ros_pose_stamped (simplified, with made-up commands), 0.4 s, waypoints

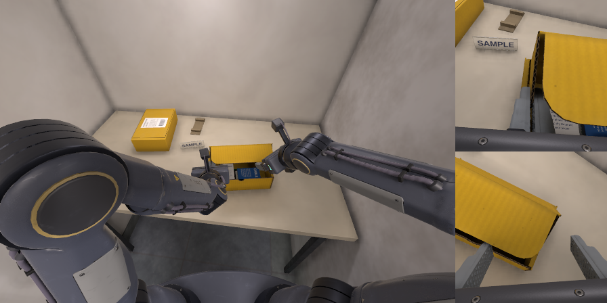R 457 -142 182, 64 15 -75, 50 -83 26, 92. L 479 57 117, 86 6 -50, 8 -100 2, 2. Base. Head 0 46. Camera 52 -1 630, 69 0 -72, 0 -100 0
right_pose: {position: {x: 0.4569, y: -0.1422, z: 0.1821}, orientation: {x: 0.890, y: 0.291, z: 0.351, w: 0.029}}
right_gripper: {position: 0.0923}
left_pose: {position: {x: 0.4788, y: 0.0573, z: 0.1168}, orientation: {x: -0.866, y: -0.040, z: -0.499, w: 0.011}}
left_gripper: {position: 0.0023}
base: {forward: 0.0000, left: 0.0000, turn_left: 0.000}
head: {pan: 0.000, tilt: 0.804}

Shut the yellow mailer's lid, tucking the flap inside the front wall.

right_pose: {position: {x: 0.4666, y: -0.1355, z: 0.2079}, orientation: {x: 0.847, y: 0.481, z: 0.221, w: 0.055}}
right_gripper: {position: 0.0922}
left_pose: {position: {x: 0.4787, y: 0.0569, z: 0.1167}, orientation: {x: -0.865, y: -0.040, z: -0.500, w: 0.009}}
left_gripper: {position: 0.0000}
